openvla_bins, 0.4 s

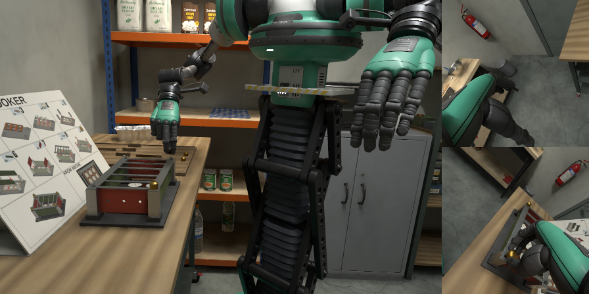R -142 4 859, -5 97 23, 3 23 -97, 9, tips 15 34 124, 23 59 125, 6 58 125, -10 43 56, -22 42 51. L 217 -19 427, -2 97 24, 66 -16 73, 96, tips 15 12 123, 21 -106 124, 4 -106 125, -13 -107 122, -28 -104 102. Base. Camera 1191, 3 -97 -24

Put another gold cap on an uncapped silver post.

128 133 127 128 128 126 0 128 128 128 128 128 128 128 128 128 128 128 128 128 128 128 128 128 128 128 128 128 255 128 128 128 128 128 128 128 128 128 128 128 128 128 128 128 128 128 128
